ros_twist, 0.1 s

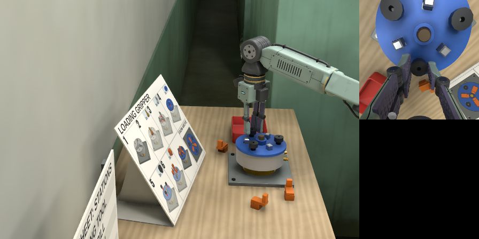R 633 245 989, -1 1 -100, 57 82 0, 26. Base. Camera 291 1678 1656, 34 -85 -40, -93 -38 0

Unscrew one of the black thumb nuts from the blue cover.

twist: {linear: {x: 0.000, y: 0.000, z: 0.000}, angular: {x: 0.00, y: 0.00, z: 0.00}}
gripper: {position: 0.017}
cmd_vel: {linear: {x: 0.000, y: 0.000}, angular: {z: 0.00}}
